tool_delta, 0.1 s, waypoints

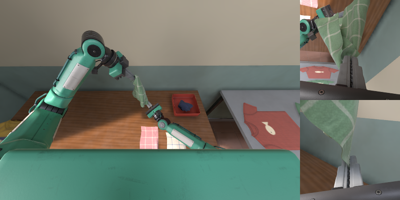R -30 603 424, -60 -17 78, 78 -35 52, 2. L -91 351 393, 49 85 18, -9 -16 98, 2. Base. Head 0 54. Camera 1538, 0 81 58, 100 0 0

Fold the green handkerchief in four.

R500499501499500500498 L499500500500500500499 B500500500 E500502
